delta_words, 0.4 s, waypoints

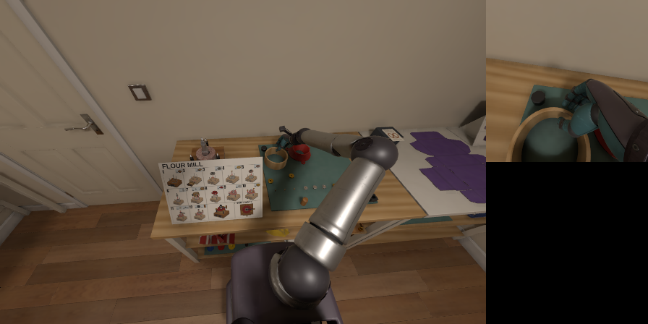R 209 691 702, -43 90 1, 18 8 98, 23, tips 15 28 124, 21 66 125, 4 66 125, -12 67 121, -28 69 109. Base. Camera 758, 0 76 65, 100 0 0

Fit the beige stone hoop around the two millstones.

R down 2 close 7t500504500i500496500m500496500r500495500l500495500 B500500500
